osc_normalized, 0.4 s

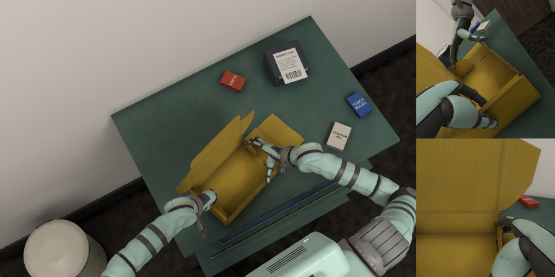R 453 -192 833, 4 66 -75, 98 -16 -10, 81, tips 15 -31 88, 19 111 89, 0 112 89. L 430 -1 829, -1 4 -100, -30 95 4, 0, tips 12 -36 106, 16 -60 105, 5 -38 53. Base. Camera 37 166 2469, 33 -16 -93, -56 -82 -5

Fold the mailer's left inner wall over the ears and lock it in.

[0.000, 0.000, 0.000, 0.000, 0.000, 0.000, -1.00, 0.000, 0.000, 0.000, 0.000, -0.001, 0.007, 0.000, 0.000, 0.000, 0.005, -0.001, 0.002, 0.000, 0.000, 0.000, 1.00, 0.000, 0.000, 0.000, 0.000, 0.000, 0.000, 0.000, 0.000, 0.000, 0.000, 0.000, 0.000]
